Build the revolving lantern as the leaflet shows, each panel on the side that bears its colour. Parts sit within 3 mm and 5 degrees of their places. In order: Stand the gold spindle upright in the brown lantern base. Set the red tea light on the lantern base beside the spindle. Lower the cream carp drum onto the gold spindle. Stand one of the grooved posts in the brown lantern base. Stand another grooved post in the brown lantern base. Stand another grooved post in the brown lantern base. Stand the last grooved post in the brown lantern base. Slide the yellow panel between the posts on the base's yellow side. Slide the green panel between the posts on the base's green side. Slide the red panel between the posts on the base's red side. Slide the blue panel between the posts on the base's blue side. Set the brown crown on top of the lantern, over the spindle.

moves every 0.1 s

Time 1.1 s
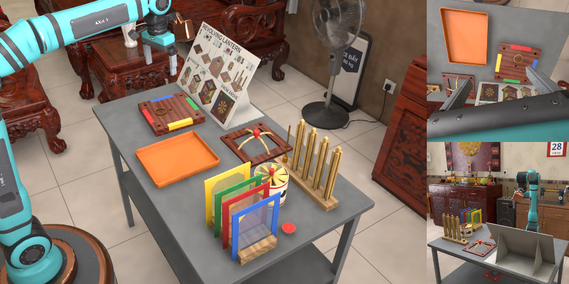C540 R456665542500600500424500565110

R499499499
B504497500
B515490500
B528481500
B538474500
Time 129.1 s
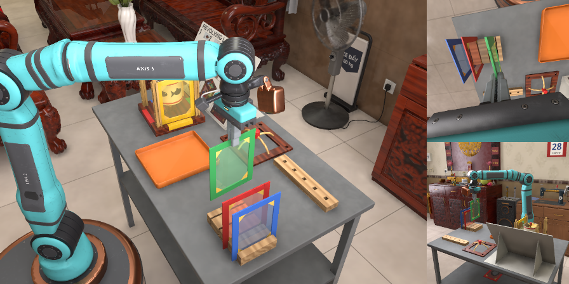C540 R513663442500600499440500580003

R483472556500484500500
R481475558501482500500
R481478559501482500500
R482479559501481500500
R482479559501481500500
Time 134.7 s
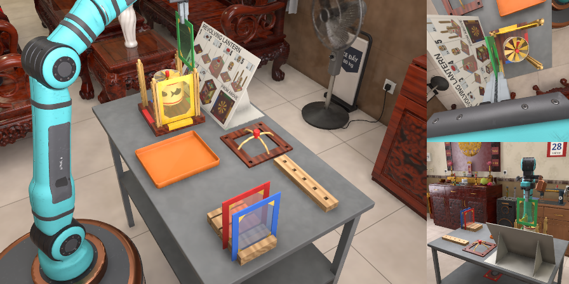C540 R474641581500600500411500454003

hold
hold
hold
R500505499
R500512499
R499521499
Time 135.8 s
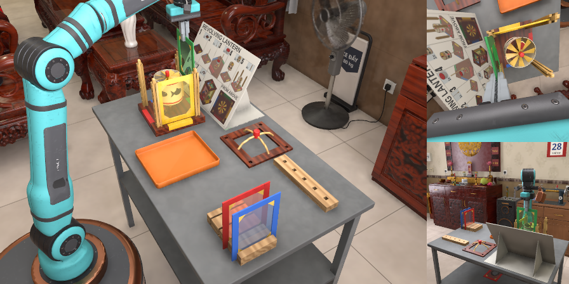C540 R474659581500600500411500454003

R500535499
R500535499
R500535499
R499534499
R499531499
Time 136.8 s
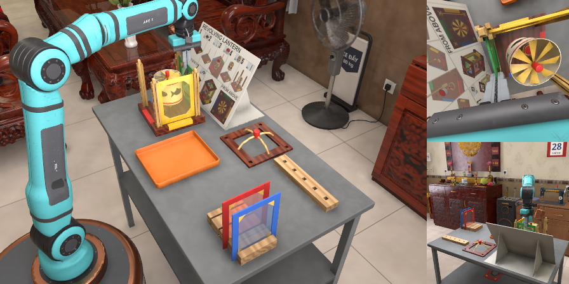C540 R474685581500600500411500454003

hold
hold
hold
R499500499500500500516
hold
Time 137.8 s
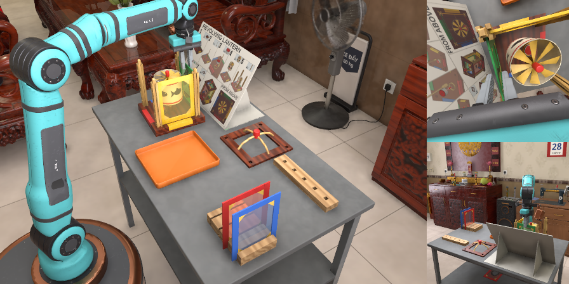C540 R474684581500600500411500454019

R500468496
R502462488500501500500
R506462475500503500500
R511467461500505500500
R515474448500508500500
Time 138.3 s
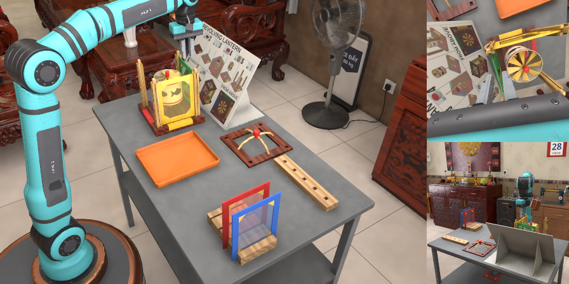C540 R476670573500600500410500457019

R516482441500511500500
R517488437499515500500
R517492436499517500500
R518496436499519499500
R518498436500519499500
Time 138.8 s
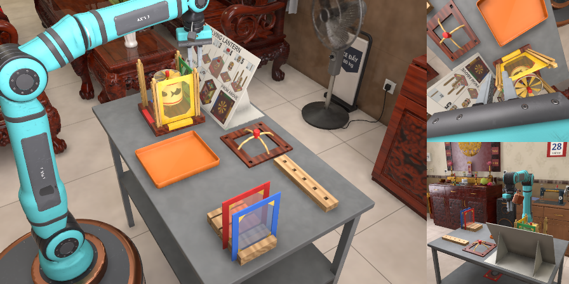C540 R485665543500600500402500482019

R518500436499519499500
R518501436499519500508
R518503436499520500500
R517503436500520500500
R517503435499520499500
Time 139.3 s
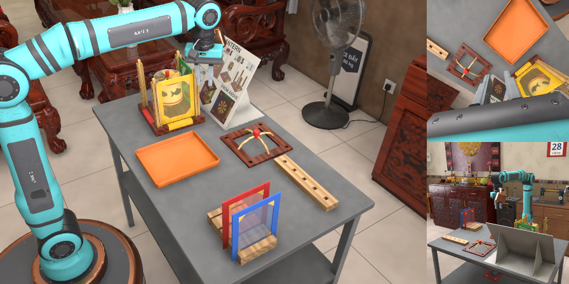C540 R494666514499600501401499513027

R518503435499519499500
R518504436499519499500
R518504436499520500500
R517503436499520500500
R518503436499520500500
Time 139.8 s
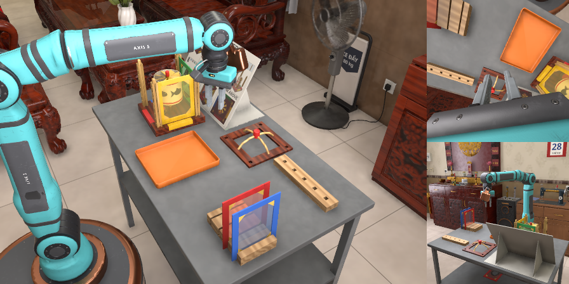C540 R503668484499600501410499543027

R518503436499519499500
R518502436499519499500
R518501436499519499500
R518501436499520500500
R518501436499520500500
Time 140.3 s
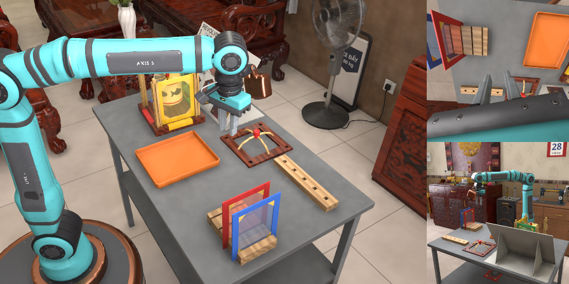C540 R512669455500600501427499568027

R518502436499519500500
R518504436499517500500
R518510438498514500500
R517519440498511500500
R514526449499508500500
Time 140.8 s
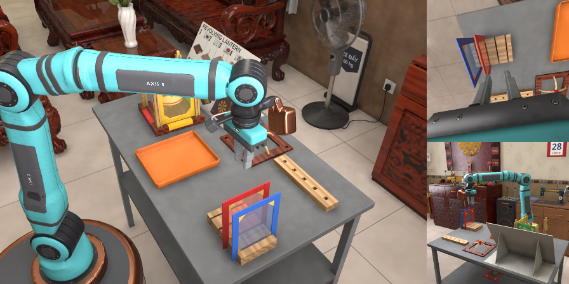C540 R519673430500600500444499583027

R510530461499506499500
R506528475
R502522488
R500513495
R499506499500500500500
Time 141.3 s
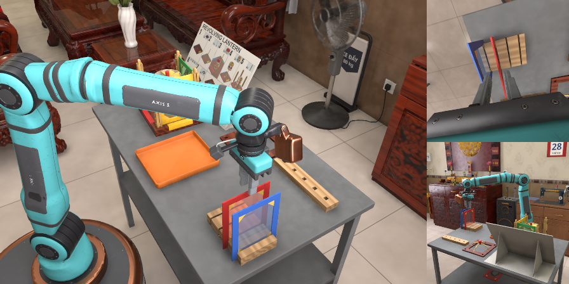C540 R523684418500600500448500586027

hold
hold
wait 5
R499503501
R499508501
R500514501
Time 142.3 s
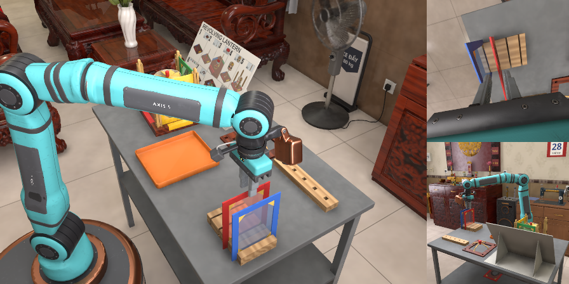C540 R523687419500600500448500586027

R499517500
R499516500
R498511500
R499505500
hold
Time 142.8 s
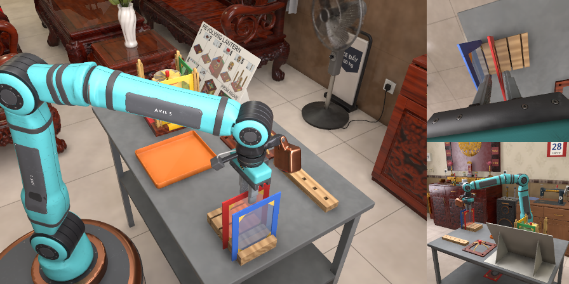C540 R523693419500600500448500586027

hold
R498498500500500500474
hold
hold
R499499500
R499498500
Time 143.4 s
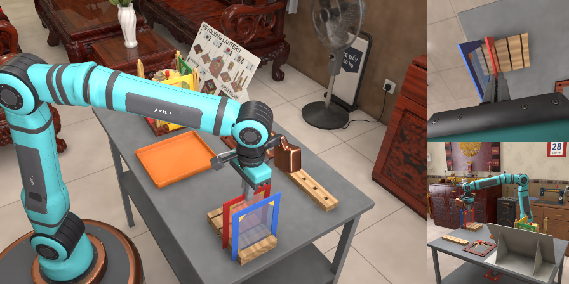C540 R523692419500600500448500586003

R499492500
R499485500
R498477500
R498471500
R497462502
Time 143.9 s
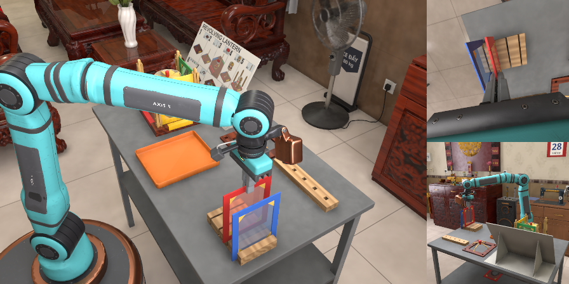C540 R523686419500600500448500586003

R495456507500499500500
R489451518500497500500
R482451529500494500500
R475454540500491500500
R471461546500488500500
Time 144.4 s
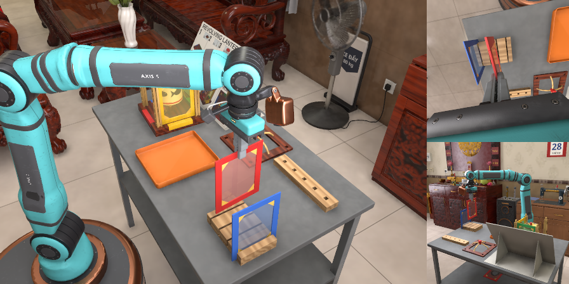C540 R516663431500600499441500581003

R469467551500486500500
R467472553501484500500
R467476554501482500500
R466478555501481500500
R466480556501481500500
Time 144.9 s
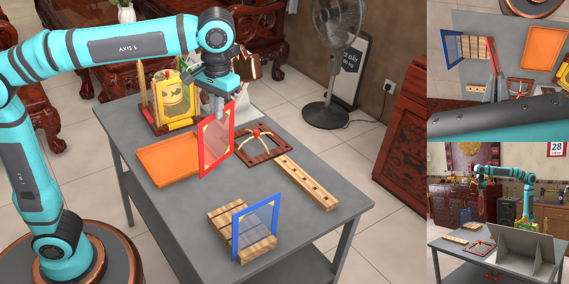C540 R502652455501600499422501562003

R466481556501481501500
R466482556501481501500
R466483556501481501500
R466482557501480500500
R466482557501481500500
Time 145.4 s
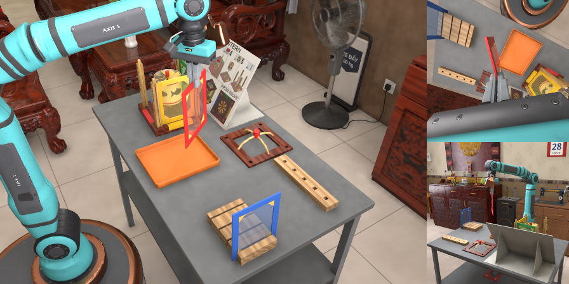C540 R486644481500600499406501535003

R466481557501481500500
R466480556501481500500
R467479556501481501500
R467479556501481501500
R468479556501481501500
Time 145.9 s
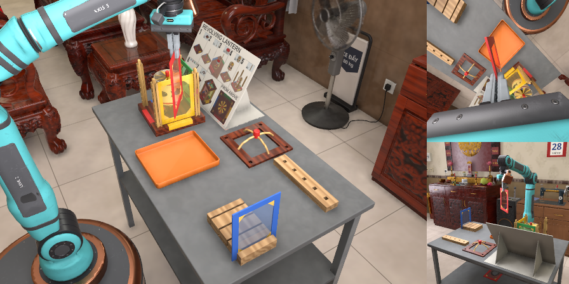C540 R471634506500600499400500506003

R467479555501480500500
R467479555501481500500
R467479556500481501500
R468480557500481501500
R468482557501481501500
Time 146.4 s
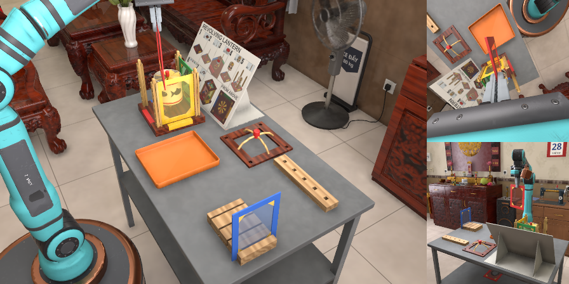C540 R456625532501600499403500475003

R467485557501483501500
R466490557501485501500
R467501557500488501500
R469512554501491500500
R476520543501494500500
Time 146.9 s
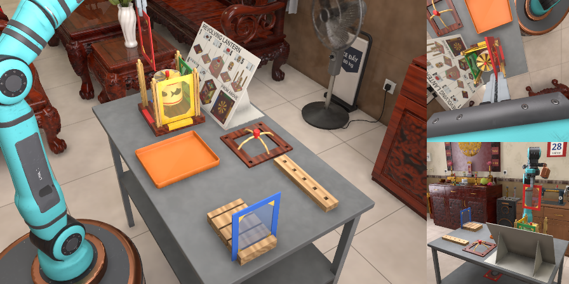C540 R442625557501600499410500456003

R482523530
R490521516
R496516508
R499508502
R500503500
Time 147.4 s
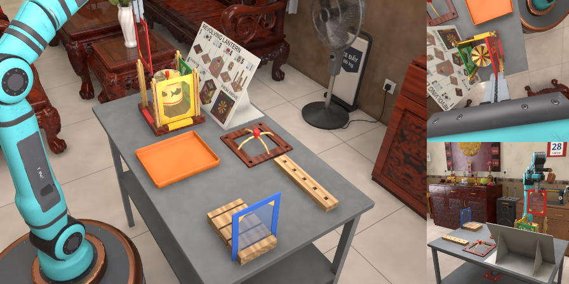C540 R438632563500600500411500454003

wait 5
R500499498
hold
hold
hold
hold
R499501498
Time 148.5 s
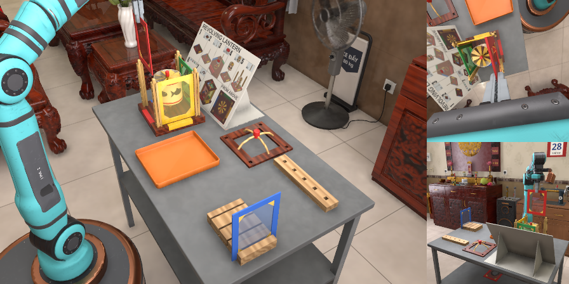C540 R438633563500600500411500455003

R499502498
R499504498
R499505499
R499506499
R499505499
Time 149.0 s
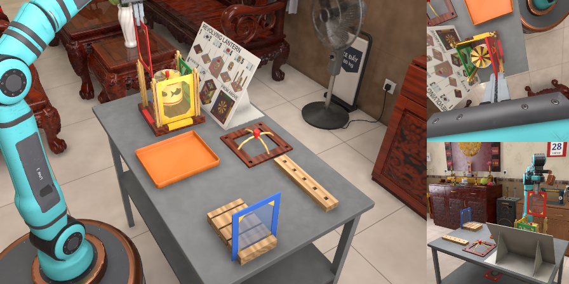C540 R438635563500600500411500455003

R499505498
R499505498
R499505499
R500505499
R500506499
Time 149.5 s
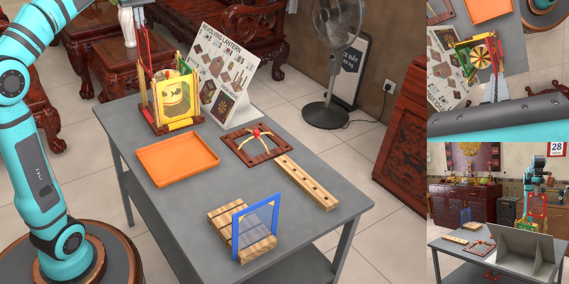C540 R438638563500600500411500455003

R500506499
R499505499
R499505499
R499506499
R500506499
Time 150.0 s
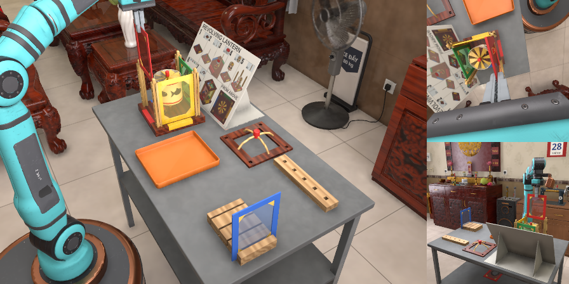C540 R438641563500600500411500455003

hold
hold
hold
R499504499
R499511499
R499521499
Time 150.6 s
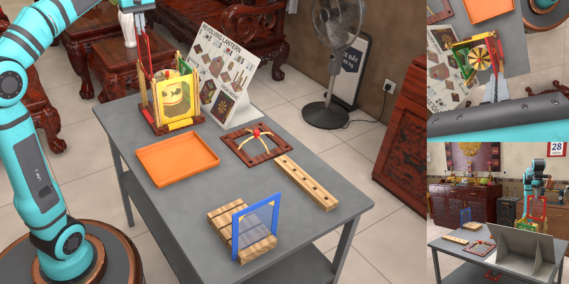C540 R438644563500600500411500455003

R500529499
R500534499
R500535498
R499534498
R499534499
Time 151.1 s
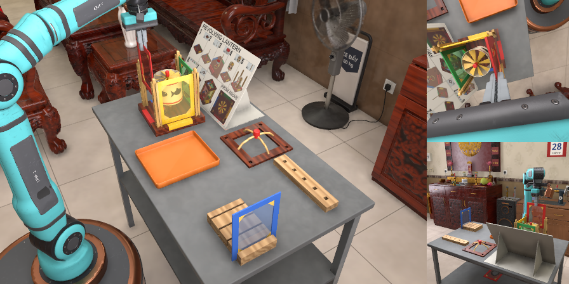C540 R438658563500600500411500455003

R499535499
R500535499
R500535499
R499534499
R499532499
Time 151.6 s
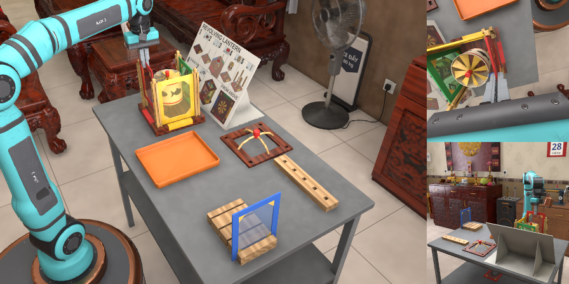C540 R438676563500600500411500455003

R499528499
R500520499
R500514499
R500508499
R499506499
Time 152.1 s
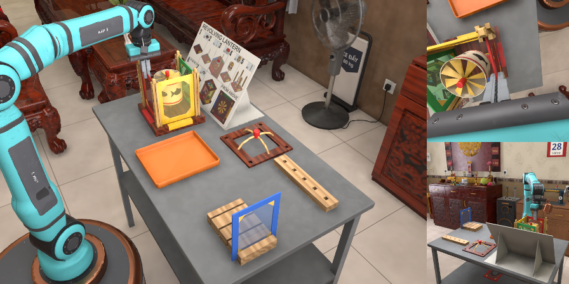C540 R438686563500600500411500455003

R499503499
hold
hold
R500499499
hold
hold
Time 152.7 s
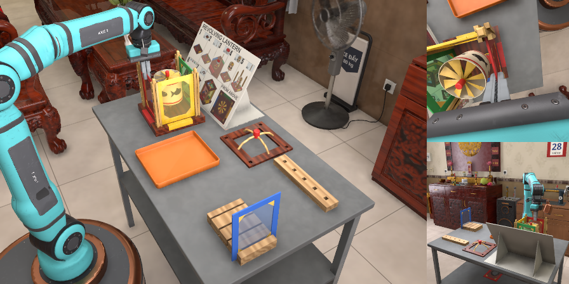C540 R438686563500600500411500455003

hold
R499499499500500500516
hold
hold
hold
hold
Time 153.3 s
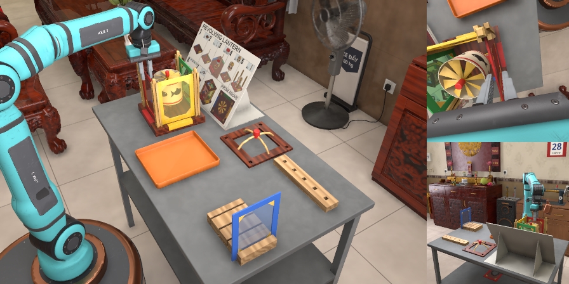C540 R438686563500600500411500455019

R500494499
R500488499
R501476498
R502467496
R507461486500501500500
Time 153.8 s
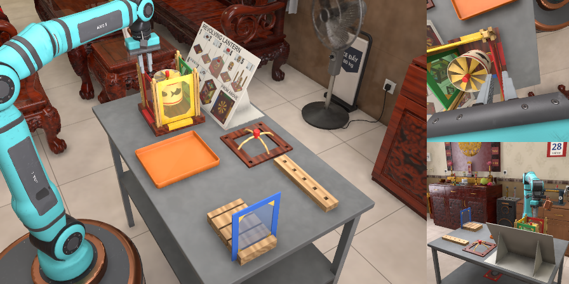C540 R439677562500600500411500455019

R513462475500502500500
R520468461500505500500
R526475452500508500500
R529483445500511500500
R531489444499513500500
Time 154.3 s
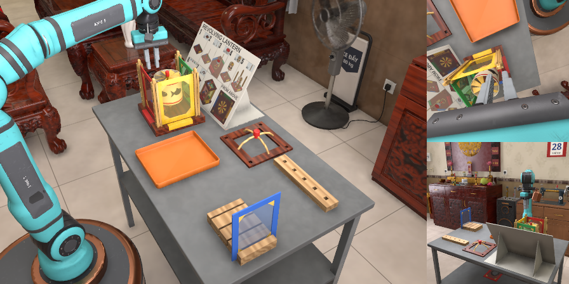C540 R450665543500600501406500465019

R531493442499516500500
R532496442499517499500
R532498442499518499500
R532499442499518499508
R532501442499519500500
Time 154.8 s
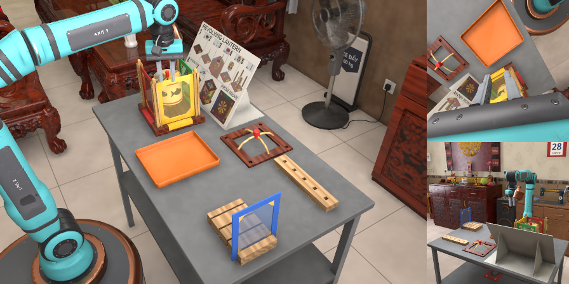C540 R465664517499600500400500492027

R532502442499519499500
R532503442499519499500
R532503442499518499500
R532503442499518499500
R532504443499518499500
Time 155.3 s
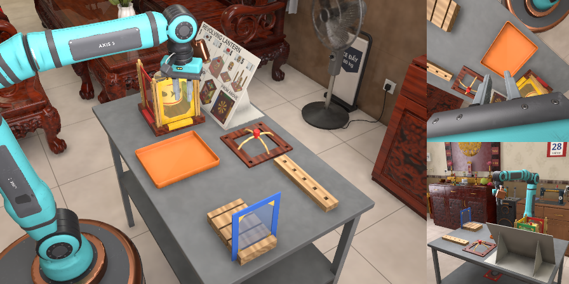C540 R480665491500600501402500521027

R532504443499518500500
R533504442499518500500
R533503442499519500500
R532502442499519499500
R532502443499518499500
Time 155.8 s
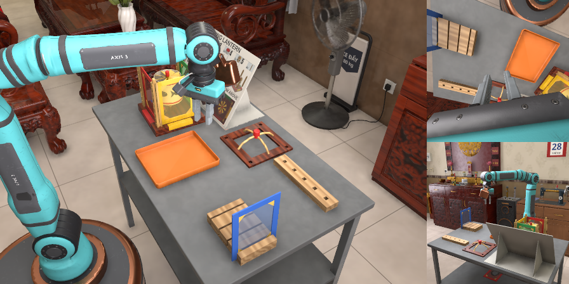C540 R495667465500600501413499549027

R532502443499518499500
R533502443499518500500
R533501443499519500500
R533502442499518500500
R532502443498518499500
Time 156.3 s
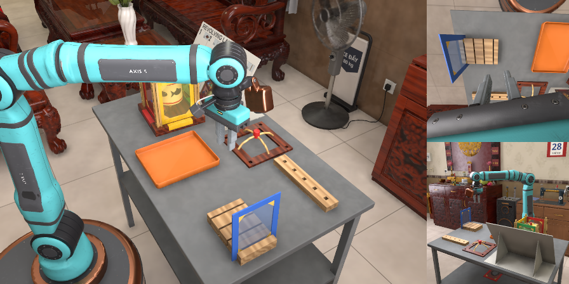C540 R510668439500600501430499571027

R532504443498516499500
R532507444499515500500
R532516446499512500500
R530524450499509500500
R523530460499506499500
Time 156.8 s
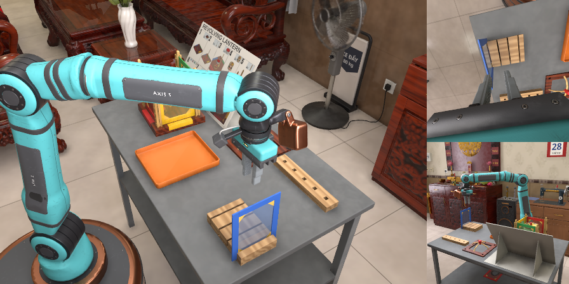C540 R525675415499600500446499584027

R515532471499504499500
R508527483
R504519492
R501510497
R499504499500500500500
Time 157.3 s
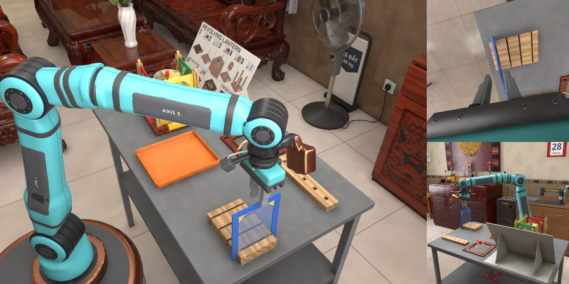C540 R529685409500600500448500585027

hold
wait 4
R498498501
hold
hold
hold
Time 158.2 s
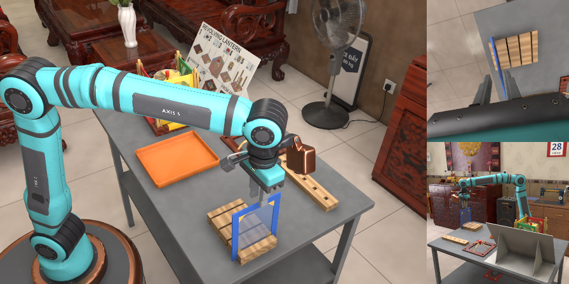C540 R528685409500600500448500585027

R499503500
R500509500
R500515500
R499517500
R499515500
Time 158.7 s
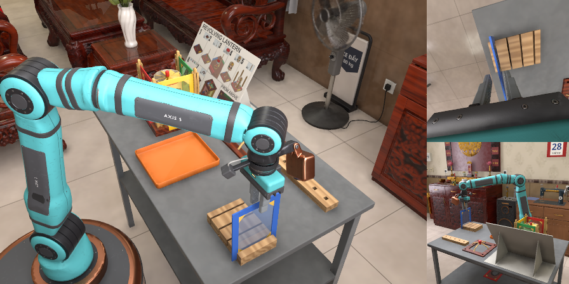C540 R529690409500600500448500585027

R499510500
R499505500
hold
hold
R498499500500500500474
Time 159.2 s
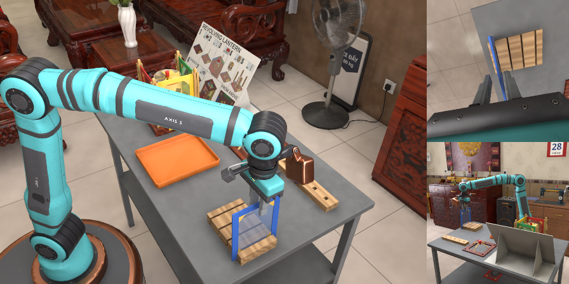C540 R529693409500600500448500585027

hold
hold
R499498500
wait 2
R499492500
R499485500
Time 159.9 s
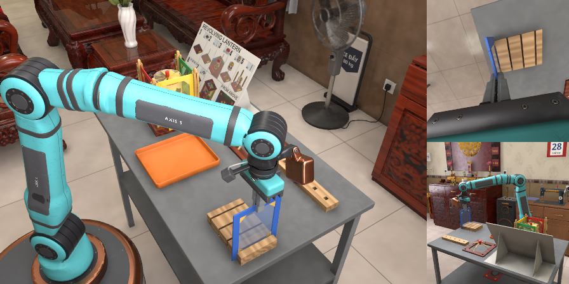C540 R529693409500600500448500585003

R498478500
R498474500
R498476500
R498482502
R495487509
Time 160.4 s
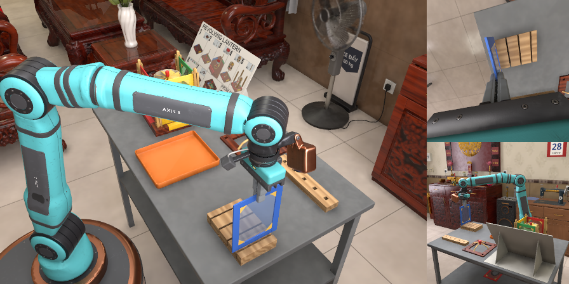C540 R529683409500600500448500585003

R490487518
R482483532
R477479543
R474477550
R473475553
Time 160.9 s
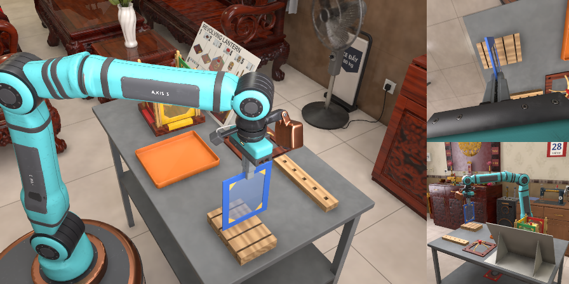C540 R521675424500600499448501585003

R472476554501501500500
R472475554
R472475554
R473475554
R473475554501501500500
